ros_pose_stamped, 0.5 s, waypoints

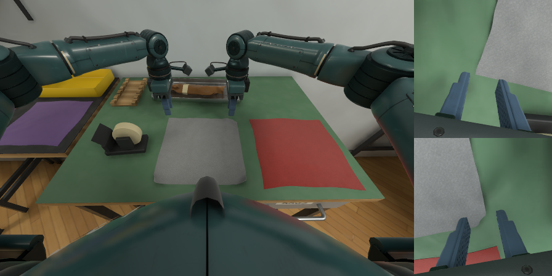R 545 -89 874, -6 0 -100, 100 -4 -6, 34. L 548 144 875, -6 -1 -100, -100 -4 6, 34. Base. Head 0 50. Camera 107 0 1228, 64 0 -77, 0 -100 0
right_pose: {position: {x: 0.5451, y: -0.0894, z: 0.8742}, orientation: {x: -0.721, y: -0.692, z: 0.019, w: 0.022}}
right_gripper: {position: 0.0343}
left_pose: {position: {x: 0.5476, y: 0.1438, z: 0.8752}, orientation: {x: 0.721, y: -0.693, z: -0.018, w: 0.022}}
left_gripper: {position: 0.0340}
base: {forward: 0.0000, left: 0.0000, turn_left: 0.000}
head: {pan: 0.001, tilt: 0.872}

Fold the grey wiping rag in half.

right_pose: {position: {x: 0.5498, y: -0.0898, z: 0.8726}, orientation: {x: -0.707, y: -0.707, z: 0.021, w: 0.023}}
left_pose: {position: {x: 0.5538, y: 0.1443, z: 0.8726}, orientation: {x: 0.707, y: -0.707, z: -0.018, w: 0.021}}
head: {pan: 0.003, tilt: 0.872}
